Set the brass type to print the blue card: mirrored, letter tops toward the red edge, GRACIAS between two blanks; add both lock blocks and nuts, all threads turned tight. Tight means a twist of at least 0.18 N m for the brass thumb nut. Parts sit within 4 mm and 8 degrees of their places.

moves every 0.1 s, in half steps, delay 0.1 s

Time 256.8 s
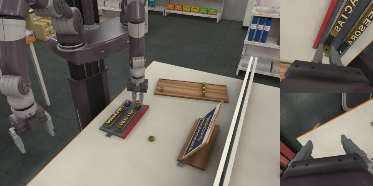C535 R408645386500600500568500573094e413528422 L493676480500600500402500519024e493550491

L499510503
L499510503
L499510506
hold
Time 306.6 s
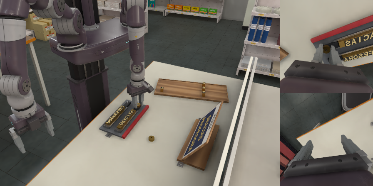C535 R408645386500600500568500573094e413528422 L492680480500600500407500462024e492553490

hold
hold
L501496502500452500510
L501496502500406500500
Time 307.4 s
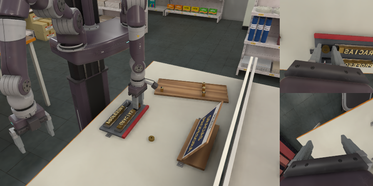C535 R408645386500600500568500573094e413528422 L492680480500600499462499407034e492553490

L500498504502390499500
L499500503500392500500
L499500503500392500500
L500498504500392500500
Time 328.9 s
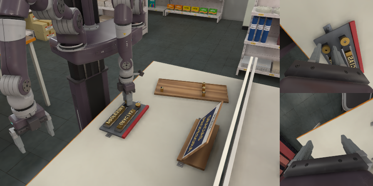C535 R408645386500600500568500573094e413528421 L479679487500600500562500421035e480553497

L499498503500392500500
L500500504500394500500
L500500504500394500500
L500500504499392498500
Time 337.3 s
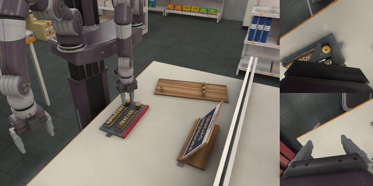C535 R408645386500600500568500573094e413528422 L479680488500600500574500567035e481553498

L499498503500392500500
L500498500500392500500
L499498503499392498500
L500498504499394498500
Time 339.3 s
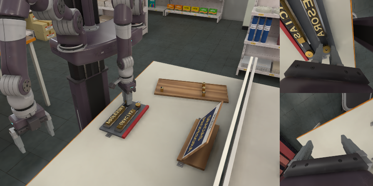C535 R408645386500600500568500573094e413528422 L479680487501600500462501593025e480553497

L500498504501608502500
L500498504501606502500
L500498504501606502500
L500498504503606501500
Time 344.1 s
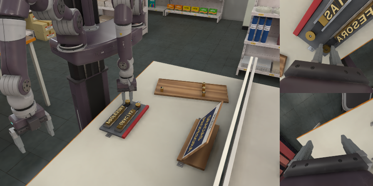C535 R408645386500600500568500573094e413528422 L479680488500600500401500488025e480553497

L504496502499404498500
L502496503499392498500
L499498503500392500500
L499500503500392500500
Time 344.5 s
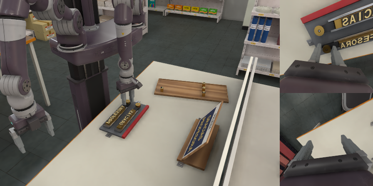C535 R408645386500600500568500573094e413528422 L479679487500600500438500422035e481553497

L500500504500394500500
L500500504499392498500
L499498503499392498500
L499498503500392500500
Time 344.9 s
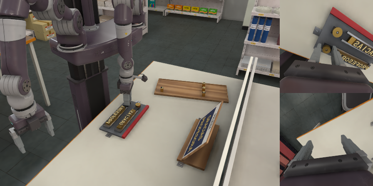C535 R408645386500600500568500573094e413528422 L479680488500600500505500400035e480553497

L499500503500392500500
L501500502500392500500
L500498504500394500500
L500498504500394500500
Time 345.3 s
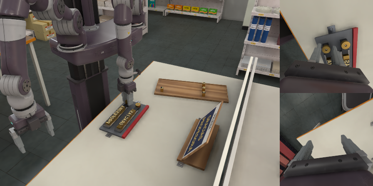C535 R408645386500600500568500573094e413528422 L479680487500600500576500436035e480553497

L500498504499392498500
L499500503499392498500
L499498503498394501500
Re497502499 L499498503500394500500e499498479
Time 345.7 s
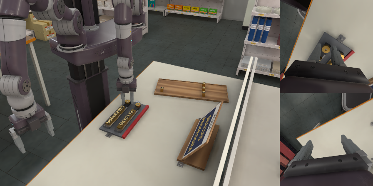C535 R408645386500600500568500573094e413528422 L479680488500600500599500512035e481553498

L499500503500392500500
L501500502499392498500
L501498502499394498500
L499498503500394500500
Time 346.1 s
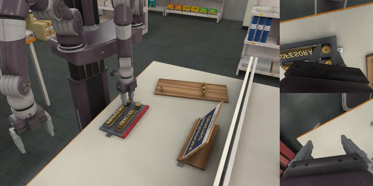C535 R408645386500600500568500573094e413528422 L479680488501600500558499581035e480553495

L499498503498394501500
L499498503500392500500
L499500503500392500500
L499500503499394498500
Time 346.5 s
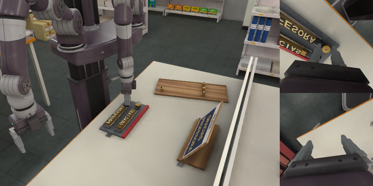C535 R408645386500600500568500573094e413528422 L479679488500600501481499598035e481553497

L500498500499392498500
L499498503500392500500
L499498503500400500500
L499500503499440498500
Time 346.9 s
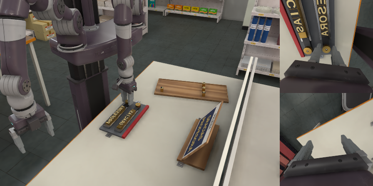C535 R408645386500600500568500573094e413528422 L479679487500600500415500553035e481553496

L500500504499480498500
hold
hold
L501498502500510500483
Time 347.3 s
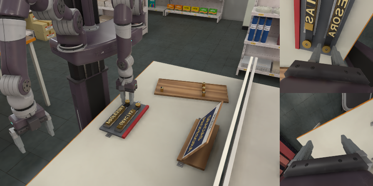C535 R408645386500600500568500573094e413528422 L479680488501600500407501536035e480553497

L501498502500522500500
L499500503500556500500
L499500503501590502500
L499500503501604502500
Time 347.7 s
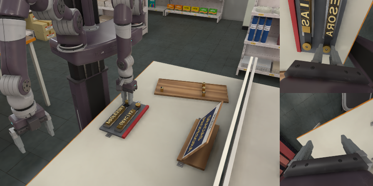C535 R408645386500600500568500573094e413528422 L479679488501600500423500563025e480553496

L499500503501602502492
L499500503501576502500
L500500504501550502500
L500500504501538502500
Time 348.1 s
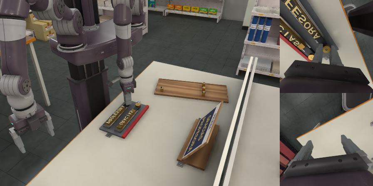C535 R408645386500600500568500573094e413528422 L479679487501600500477501597025e480553496

L500498504501534502500
L500498504501534502500
L500498504501540502500
L500498504501564502500
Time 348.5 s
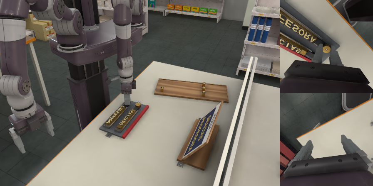C535 R408645386500600500568500573094e413528422 L479679487501600499509501600025e480553497

L500498504501592502500
L500498504503606501500
L500498504503604501500
L500498504503600501500
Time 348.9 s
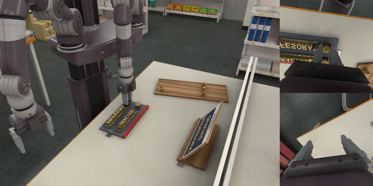C535 R408645386500600500568500573094e413528422 L479679487501600499568500574025e480553496

Re499502498 L500498504503594501500e502502503
L500498504503596501500
L502498503503600501500
L502498503502584499500
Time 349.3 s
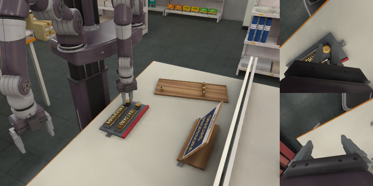C535 R408645386500600500568500573094e413528422 L479680487500600499600500498025e480553497

L502498503502556499500
L502498503502540499500
L502498503502534499500
L502498503502534499500
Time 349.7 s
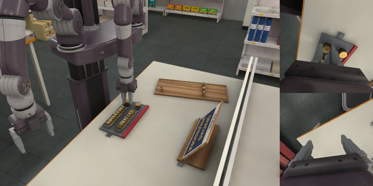C535 R407645386500600500568500573094e413528422 L479680487500600500594500465025e480553497

L502498503502536499500
L502498503502556499500
L502498503502584499500
L502498503502600499500
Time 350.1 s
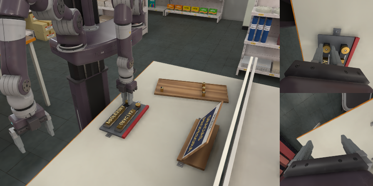C535 R407645386500600500568500573094e413528422 L479680487500600500574500432025e480553497

L502498503502604499500
L502498503502586499500
L502498503502556499500
L502498503502540499500
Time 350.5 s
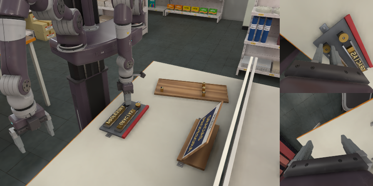C535 R408645386500600500568500573094e413528422 L479680487500600499514499401025e480553497

L502498503502536499500
L504498502502534499500
L504498502502534499500
L504498502502534499500
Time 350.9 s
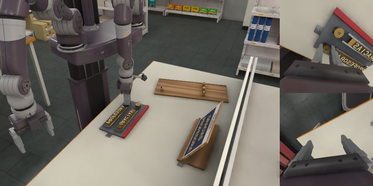C535 R407645386500600500568500573094e413528422 L479680487500600499486499401025e480553497

L504498502502534499500
L504498502502534499500
L504498502502534499500
L504498502502534499500
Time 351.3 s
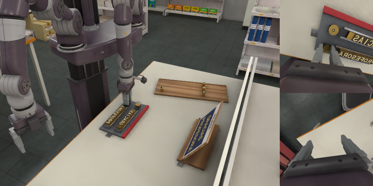C535 R407645386500600500568500573094e413528422 L479680488500600499460499408025e480553497

L504498502502534499500
L504498502502554499500
L504498502502584499500
L504498502502580499500
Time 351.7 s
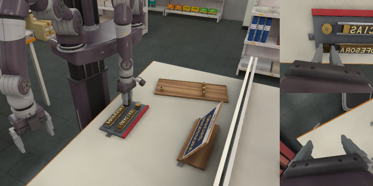C535 R407645386500600500568500573094e413528422 L479680488500600499428499430025e480553498

L504498502502554499500
L504498502502538499500
L504498502502534499500
L501500502500494500500
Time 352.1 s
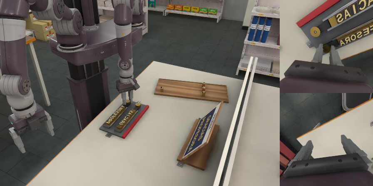C535 R407645386500600500568500573094e413528422 L479680488500600500406500465025e481553497

hold
hold
hold
hold
L501500502500508500500
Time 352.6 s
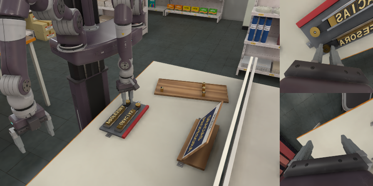C535 R408645386500600500568500573094e413528422 L479680488500600500408500461025e481553497

L501500502500518500500
L501500502498514501500
hold
hold
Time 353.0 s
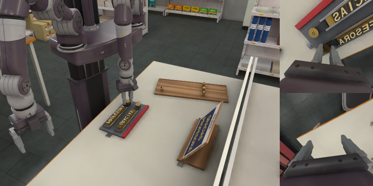C535 R407645386500600500568500573094e413528422 L479680488499600500405499468025e481553497

L501500502500502500500
hold
hold
L501498502499502498510
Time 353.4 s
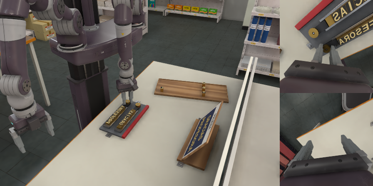C535 R408645386500600500568500573094e413528422 L479680488499600500405499468025e481553497

hold
hold
L499496503
L499486503
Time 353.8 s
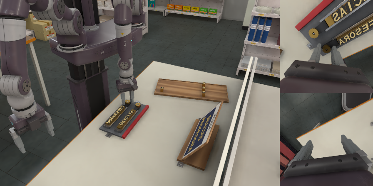C535 R408645386500600500568500573094e413528422 L479679488500600500405500469035e480553497

L500474504
L503460505500498500500
L508446505500496500517
L520436509500488500500
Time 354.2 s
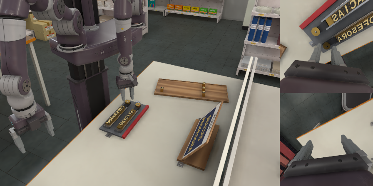C535 R408645386500600500568500573094e413528422 L480671488500600499405500468037e481545498

L531434516500478500540
L539438518500472500540
L543446520502472499517
L542460519502472499500
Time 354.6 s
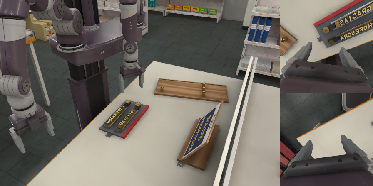C535 R408645386500600500568500573094e413528422 L487657491500600499413500451094e488531501

L538476516500474500500
L529490513500480500500
L516498511502490499500
L506500506502496499500
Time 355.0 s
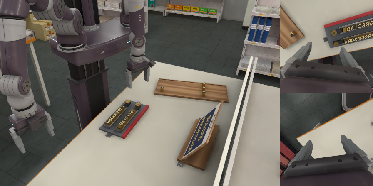C535 R408645386500600500568500573094e413528422 L494654493500600499421500439094e493528503

hold
hold
hold
hold
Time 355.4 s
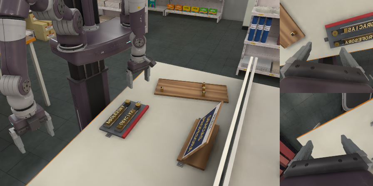C535 R408645386500600500568500573094e413528422 L494655493500600500421500438094e493528502

hold
hold
hold
hold
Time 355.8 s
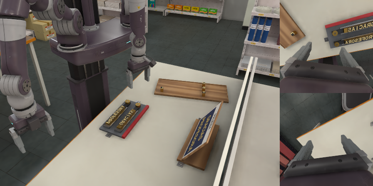C535 R408645386500600500568500573094e413528422 L494655493500600500421500438094e493528502

hold
hold
hold
hold
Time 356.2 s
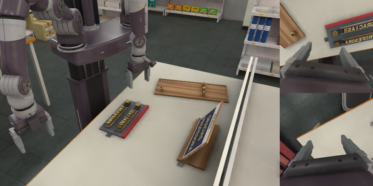C535 R408645386500600500568500573094e413528422 L494655493500600500421500438094e493528502

done
